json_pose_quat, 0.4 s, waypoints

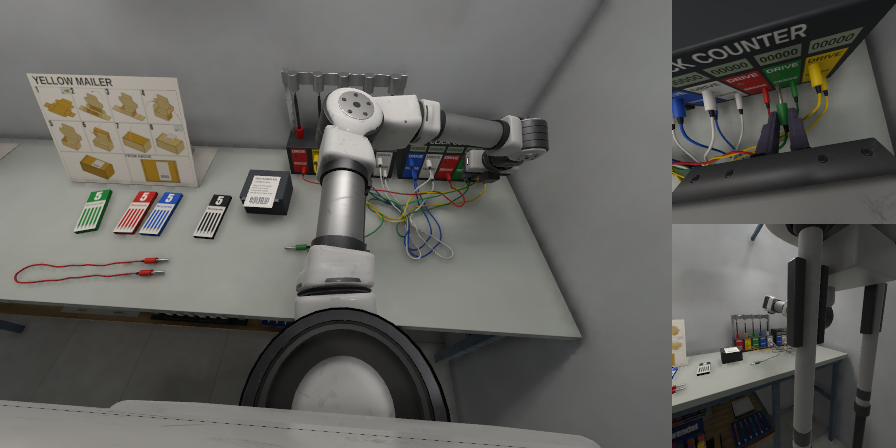R 794 -338 89, 50 -1 -87, 0 -100 1, 14. Base. Head 4 54. Camera 243 5 584, 59 4 -81, 6 -100 0
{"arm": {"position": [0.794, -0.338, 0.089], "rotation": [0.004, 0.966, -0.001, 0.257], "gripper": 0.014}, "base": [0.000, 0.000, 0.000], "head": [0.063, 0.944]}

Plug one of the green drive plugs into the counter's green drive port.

{"arm": {"position": [0.795, -0.338, 0.086], "rotation": [0.005, 0.966, 0.000, 0.257], "gripper": 0.000}, "head": [0.060, 0.942]}
